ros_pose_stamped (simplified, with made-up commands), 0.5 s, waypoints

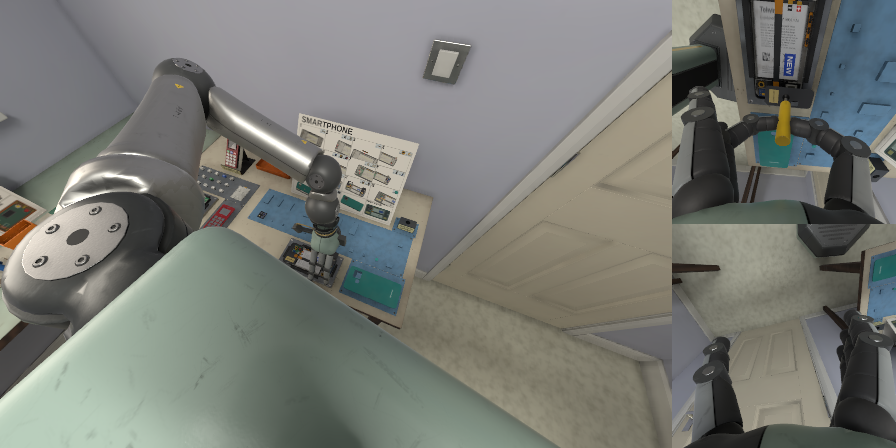R 396 -398 1214, 0 0 -100, 0 100 0, 126, tips 0 -75 145, 23 74 147, 0 74 147, -23 74 147. L 335 207 870, -3 -7 -100, 98 18 -4, 8, tips 0 14 127, 23 -86 142, 0 -12 131, -23 -78 145. Base. Head 33 58. Camera 111 37 1504, 44 29 -85, 55 -84 0
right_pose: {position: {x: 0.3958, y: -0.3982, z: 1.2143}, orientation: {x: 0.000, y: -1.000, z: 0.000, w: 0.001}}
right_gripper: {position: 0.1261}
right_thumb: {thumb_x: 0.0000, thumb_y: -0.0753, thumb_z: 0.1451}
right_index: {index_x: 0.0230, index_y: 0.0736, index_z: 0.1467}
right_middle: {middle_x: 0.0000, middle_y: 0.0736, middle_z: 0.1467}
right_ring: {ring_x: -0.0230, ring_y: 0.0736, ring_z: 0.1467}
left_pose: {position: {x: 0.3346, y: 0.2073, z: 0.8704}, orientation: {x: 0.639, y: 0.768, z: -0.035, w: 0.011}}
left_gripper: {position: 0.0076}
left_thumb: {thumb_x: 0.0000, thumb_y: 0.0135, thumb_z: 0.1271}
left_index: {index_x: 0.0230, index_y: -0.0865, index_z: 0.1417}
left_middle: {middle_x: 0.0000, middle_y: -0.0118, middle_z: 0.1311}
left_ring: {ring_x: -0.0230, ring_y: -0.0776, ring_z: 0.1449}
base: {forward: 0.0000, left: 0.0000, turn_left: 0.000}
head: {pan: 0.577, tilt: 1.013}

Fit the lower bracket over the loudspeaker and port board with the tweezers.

right_pose: {position: {x: 0.3962, y: -0.3984, z: 1.2141}, orientation: {x: 0.000, y: -1.000, z: 0.000, w: 0.001}}
left_pose: {position: {x: 0.3170, y: 0.2059, z: 0.8614}, orientation: {x: 0.639, y: 0.769, z: -0.037, w: 0.010}}
left_gripper: {position: 0.0000}
left_thumb: {thumb_x: 0.0000, thumb_y: -0.0051, thumb_z: 0.1139}
left_index: {index_x: 0.0230, index_y: -0.0892, index_z: 0.1400}
left_middle: {middle_x: 0.0000, middle_y: 0.0202, middle_z: 0.1032}
left_ring: {ring_x: -0.0230, ring_y: -0.0786, ring_z: 0.1449}
base: {forward: -0.0001, left: 0.0000, turn_left: 0.000}
